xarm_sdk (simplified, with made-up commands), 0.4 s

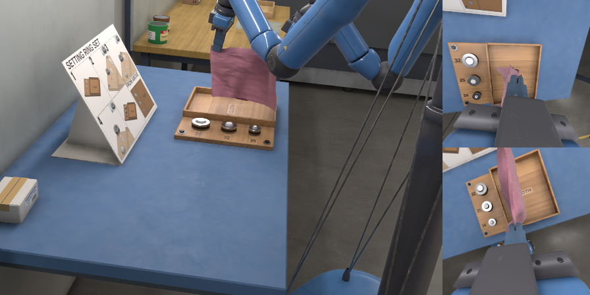R 453 13 238, 37 23 -90, 51 -86 -1, 2. L 629 120 239, 25 -5 -97, 49 -86 17, 3. Base. Camera -608 1342 722, 62 -65 -44, -69 -72 8
right.set_servo_cartesian([452.7, 13.1, 237.5, -179.6, -26.0, 30.5])
right.set_gripper_position(22)
left.set_servo_cartesian([628.7, 120.2, 238.7, 170.3, -10.8, 31.5])
left.set_gripper_position(23)
base.move(0.0, 0.0, 0.0)

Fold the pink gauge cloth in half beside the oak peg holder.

right.set_servo_cartesian([485.9, -1.0, 239.2, -181.8, -25.0, 34.5])
right.set_gripper_position(29)
left.set_servo_cartesian([655.6, 115.6, 240.4, 173.6, -6.4, 34.4])
left.set_gripper_position(29)
base.move(0.0, -0.1, 0.0)
